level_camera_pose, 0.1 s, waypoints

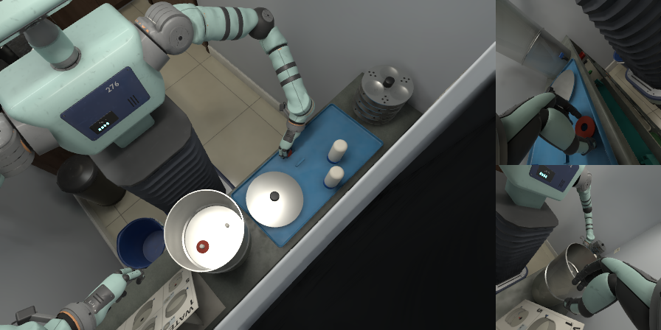R -295 610 -28, 0 100 0, 60 0 80, 24, tips 13 21 104, 18 58 105, 3 58 106. L 79 968 428, 12 99 -7, 52 0 85, 25, tips 13 -13 105, 13 -65 105, 5 -37 63. Base. Camera 989, -7 93 36, 100 7 0
R426652243500600500560500580024t500500500i500500500m500500500 L520742357512599493552500585025t500500500i500500500m500500500 B500500500

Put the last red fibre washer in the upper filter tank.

R426652243500600500561500579023t501500500 L520742357511599493551500586016t500494500i500507500
